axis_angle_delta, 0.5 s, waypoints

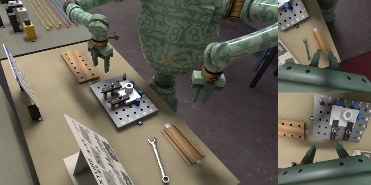R 294 -288 1056, -1 1 -100, 32 95 1, 60. L 388 175 1111, 0 1 -100, -22 97 1, 27. Base. Camera 1028 64 1681, -71 -15 -69, -30 95 10

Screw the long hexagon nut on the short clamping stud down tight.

right position: 0.0 -0.2 -0.1; rotation: -0.86 0.25 -0.44 0.3
left position: 0.0 0.0 0.0
base: 0.0 0.0 0.0
